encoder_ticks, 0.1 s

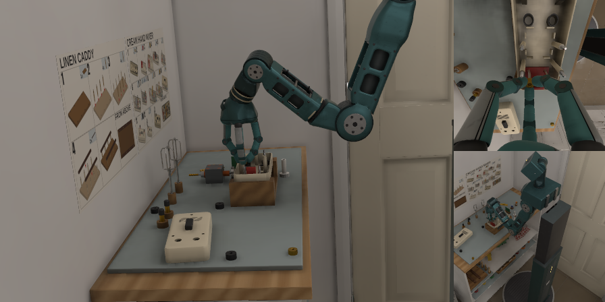R joints -4 14 117 -20 -98 -155, 472 -4 126, -2 3 -100, -87 50 3, 9, tips 0 -13 152, 12 7 152, -11 6 152. Torso joints 779. Base. Camera 309 1444 527, 13 -96 -25, -99 -12 -8
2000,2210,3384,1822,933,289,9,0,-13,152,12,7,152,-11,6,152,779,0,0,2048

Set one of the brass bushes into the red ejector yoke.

1996,2208,3383,1815,937,289,0,0,-4,148,1,0,146,0,2,146,779,0,0,2048
